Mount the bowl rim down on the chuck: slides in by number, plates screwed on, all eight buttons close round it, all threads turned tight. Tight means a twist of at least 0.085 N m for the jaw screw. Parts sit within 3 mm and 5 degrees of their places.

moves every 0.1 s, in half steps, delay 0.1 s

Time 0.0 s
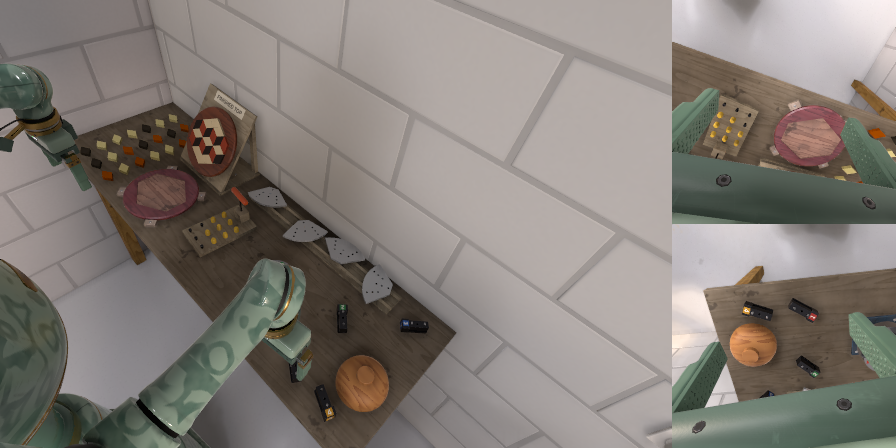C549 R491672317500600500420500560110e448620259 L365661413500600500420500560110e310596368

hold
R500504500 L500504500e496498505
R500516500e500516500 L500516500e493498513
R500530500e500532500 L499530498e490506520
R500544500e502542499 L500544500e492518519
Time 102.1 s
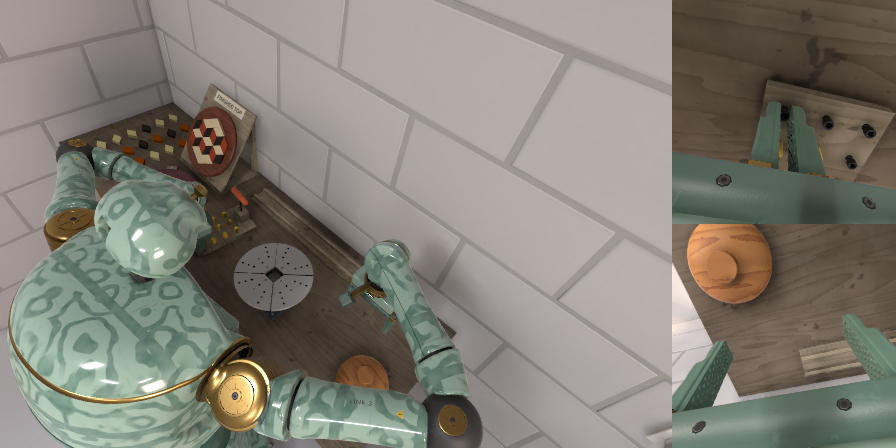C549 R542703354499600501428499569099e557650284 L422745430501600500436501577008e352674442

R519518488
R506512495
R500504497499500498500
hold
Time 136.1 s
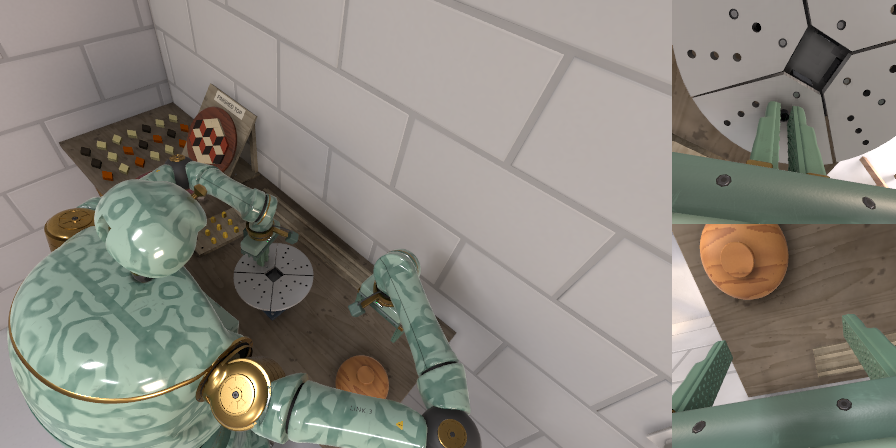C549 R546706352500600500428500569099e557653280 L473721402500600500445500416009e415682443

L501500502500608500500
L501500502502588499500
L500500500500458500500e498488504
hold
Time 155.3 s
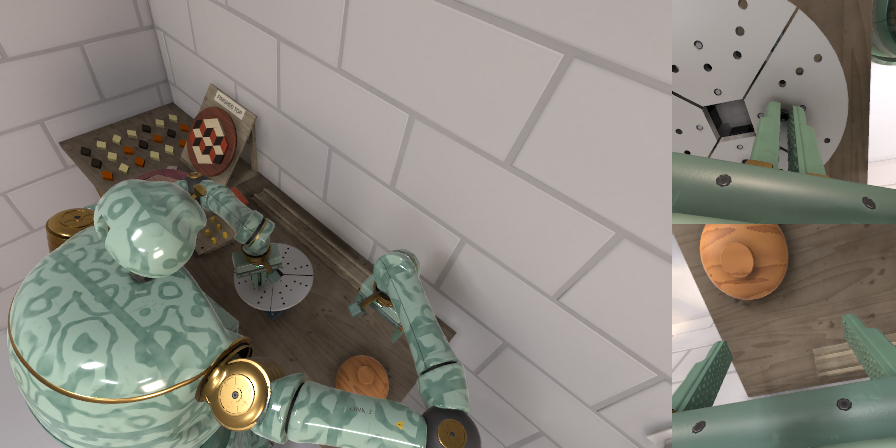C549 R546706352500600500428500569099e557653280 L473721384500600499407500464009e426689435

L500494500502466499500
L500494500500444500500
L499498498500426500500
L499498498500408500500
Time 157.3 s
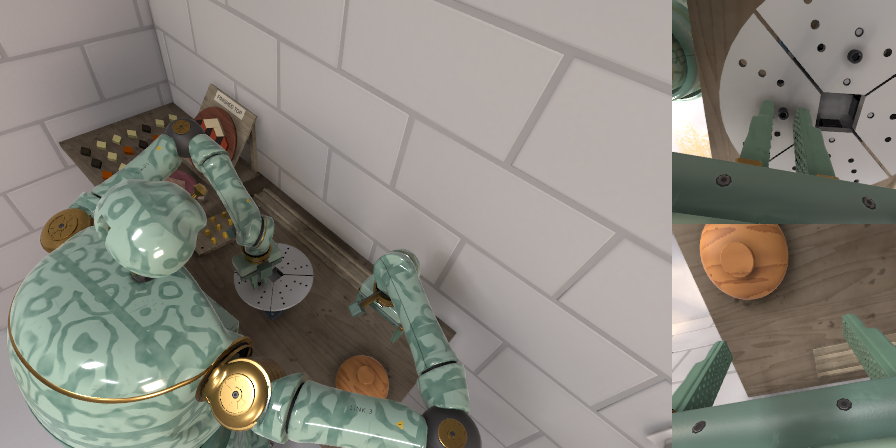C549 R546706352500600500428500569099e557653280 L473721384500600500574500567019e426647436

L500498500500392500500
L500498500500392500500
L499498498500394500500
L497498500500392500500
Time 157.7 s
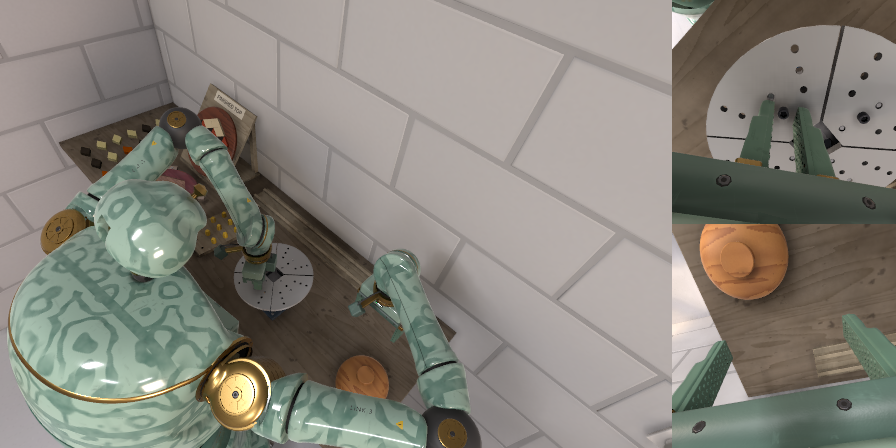C549 R546706352500600500428500569099e557653280 L473721384499600499502501600019e427637431

L498498501502392499500
L500500500502392499500
L499500498500396500500
L499498498500416500500
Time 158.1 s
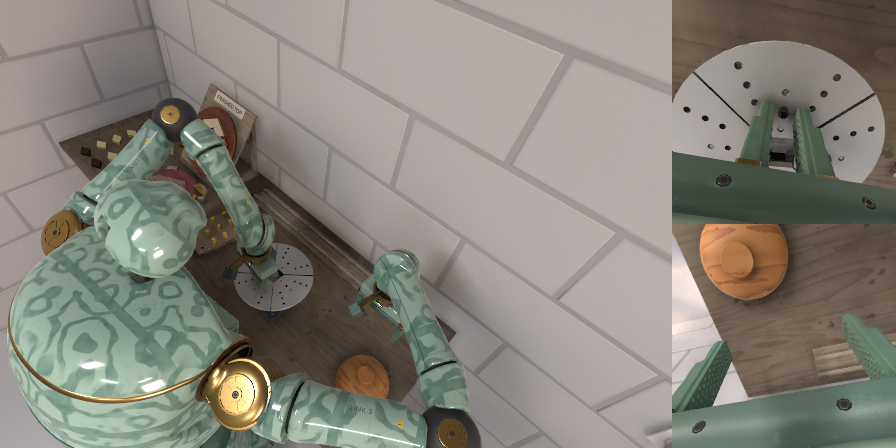C549 R546706352500600500428500569099e557653280 L473721384500600500429500570019e428626424

L498498501500442500490
L498500501499482498500
L500500500500522500492
L499500498500554500500
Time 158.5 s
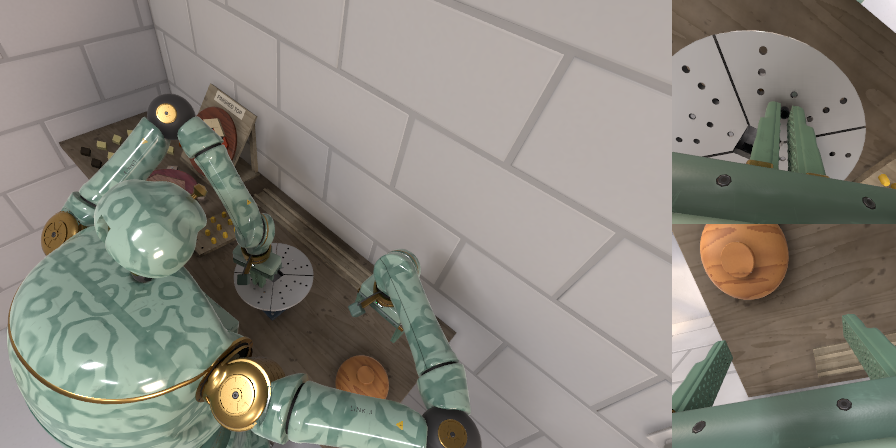C549 R546706352500600500428500569099e557653280 L473721384500600499411500546008e428621420

L499500498500576500500
L499500498500592500500
L500500500498602501500
L500500500498608501500
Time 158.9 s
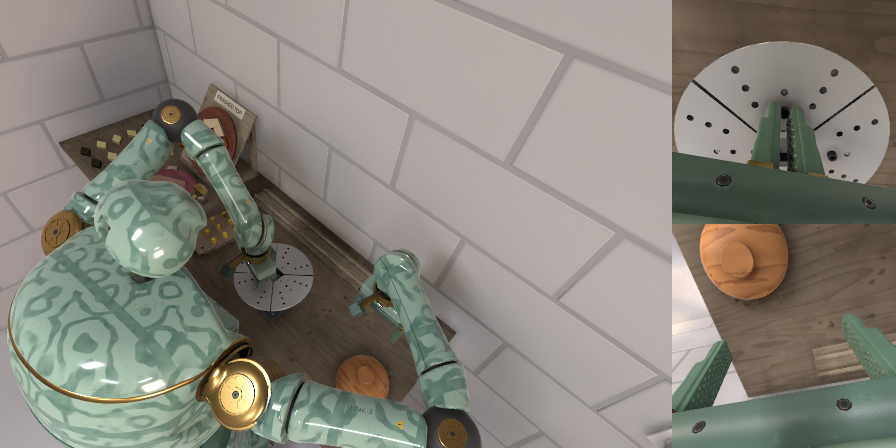C549 R546706352500600500428500569099e557653280 L473721384500600500452500588008e427628426

L500500500500608500500
L499500498500608500500
L499500498500608500500
L500500500500608500500e499550521
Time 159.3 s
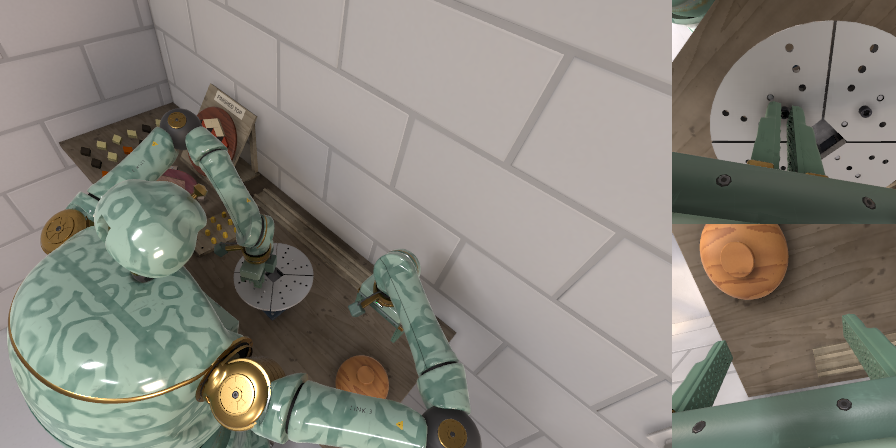C549 R546706352500600500428500569099e557653280 L473721384500600500531500595008e427638432

L500500500500608500500
L500500500498608501500
L500500500500610500500
L500500500500610500500
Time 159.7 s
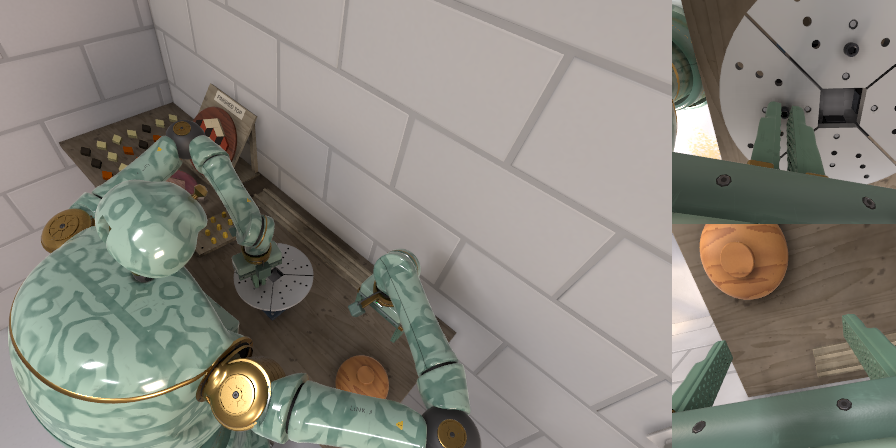C549 R546706352500600500428500569099e557653280 L473721384499600499590501543008e426648436

L500500500500608500500
L500500500500608500500e499550508
L502500499499608498500
L502500499499608498500
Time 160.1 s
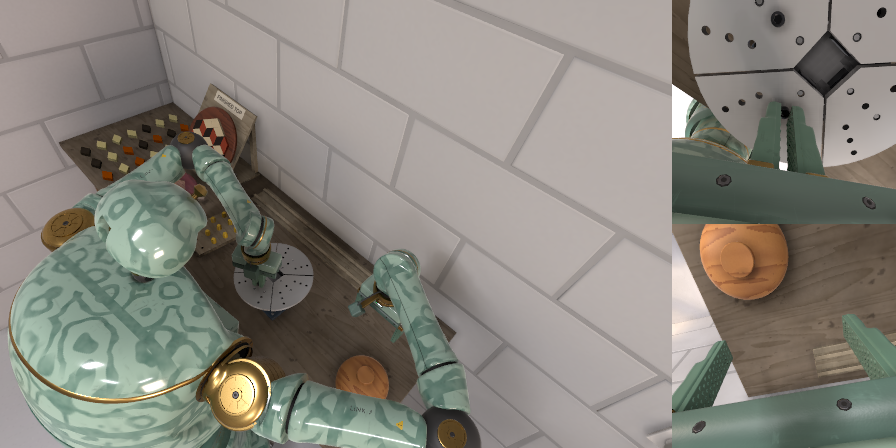C549 R546706352500600500428500569099e557653280 L472721384500600500593500463008e426658438

L503500500500608500500
L503500500500608500500e500548500
L503498500499608498500
L503498500499608498500
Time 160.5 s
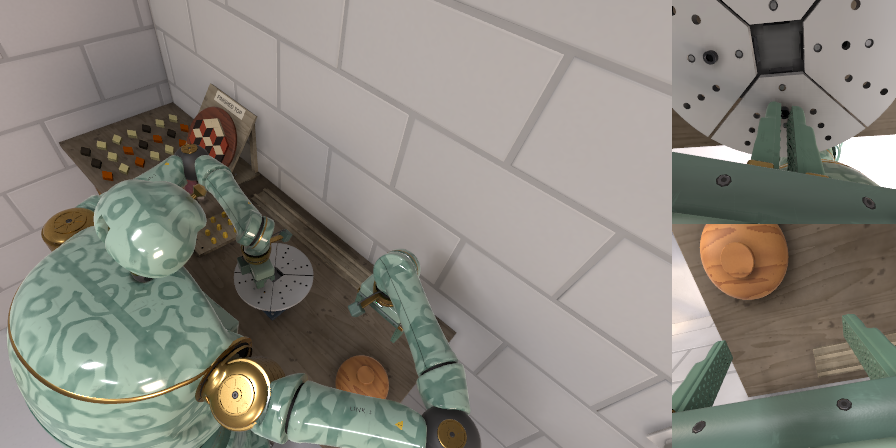C549 R546706352500600500428500569099e557653280 L473721384500600500537500407008e426668439

L502498499502608499500
L502498499502610499500e502548493
L502498499499610498500
L502498499499608498500
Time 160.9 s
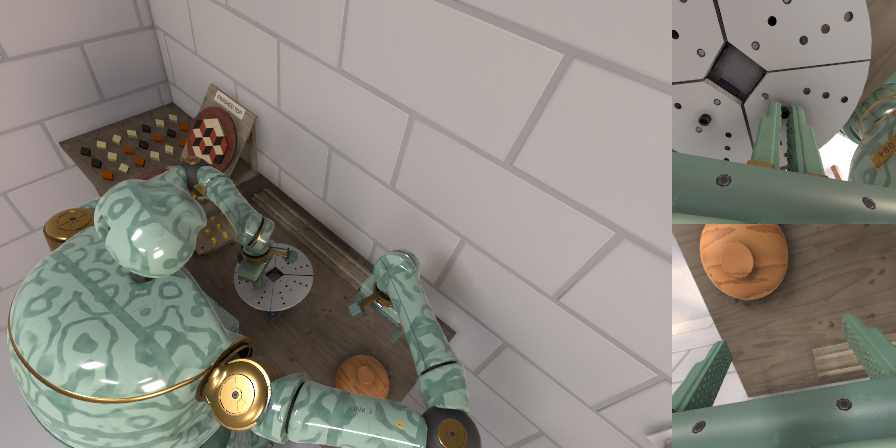C549 R546706352500600500428500569099e557653280 L473721384500600500457500410008e426677438

L502500499500608500500
L502498499500608500500e503546485
L502498499500604500500
L502498499499584498500
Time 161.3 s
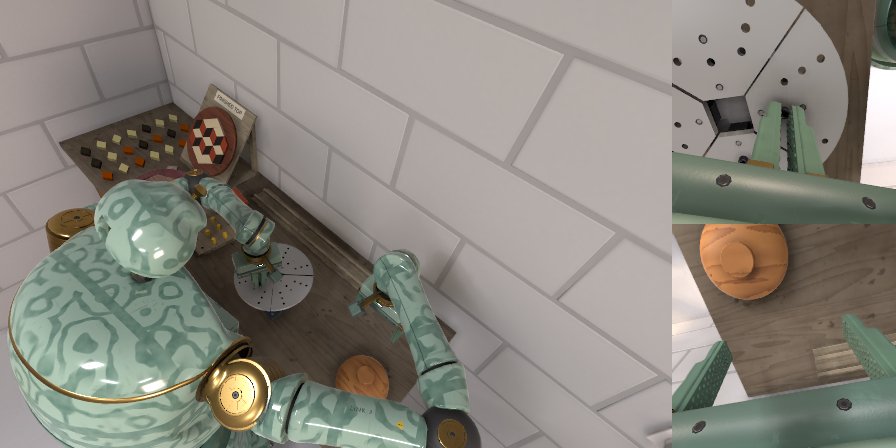C549 R546706352500600500428500569099e557653280 L473721384500600500405500468008e426687436

L502498499500560500500
L502498499500534500500
hold
hold
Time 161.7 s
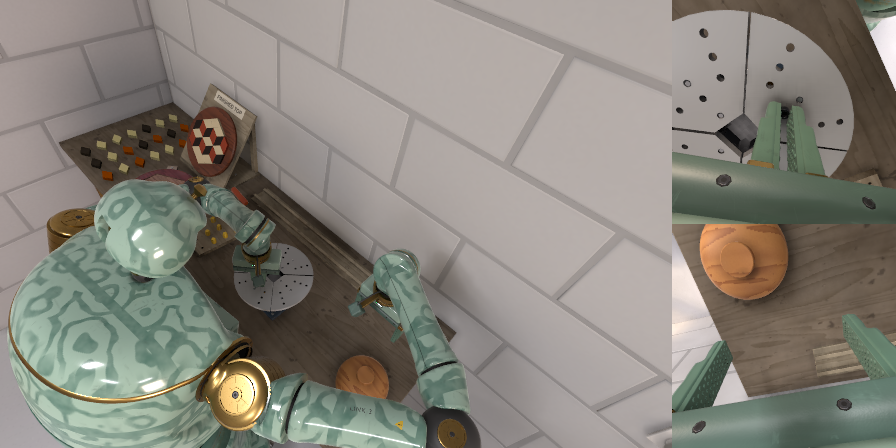C549 R546706352500600500428500569099e557653280 L473721385500600499400500506008e427692434

L500498500502484499511
L500498500502464499500
L499498498500440500500
L499500498500420500500e497478510
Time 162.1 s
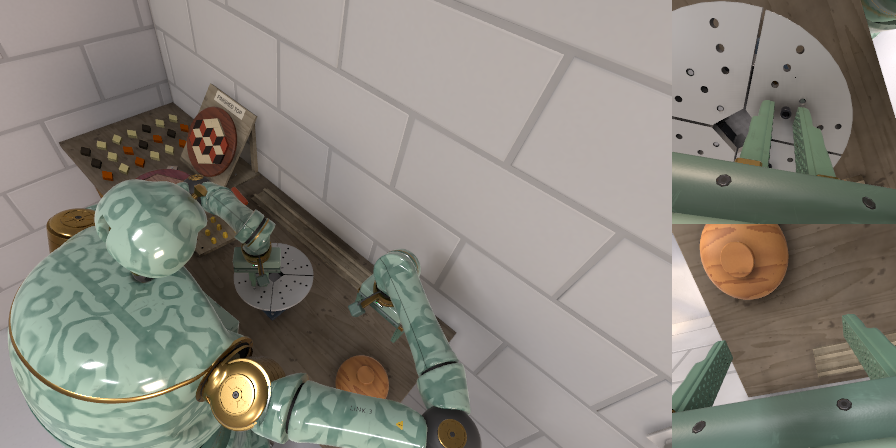C549 R546706352500600500428500569099e557653280 L473721385500600500401500488019e426690434

L499500498500404500500
L499500498499392498500
L499498498500386497500
L500498500500384500500e500454510
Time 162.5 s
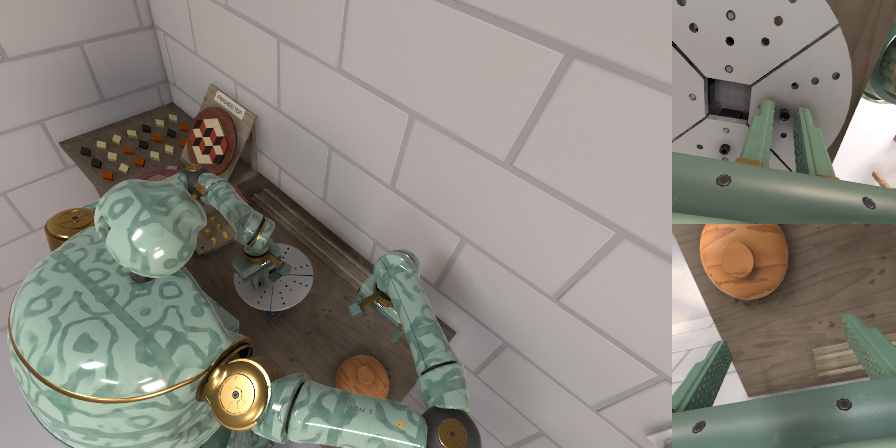C549 R546706352500600500428500569099e557653280 L473721384501600500435500424019e426683437

L500498500500386500500
L499498498500386500500
L497498500500386500500e500456503
L500500500500386500500
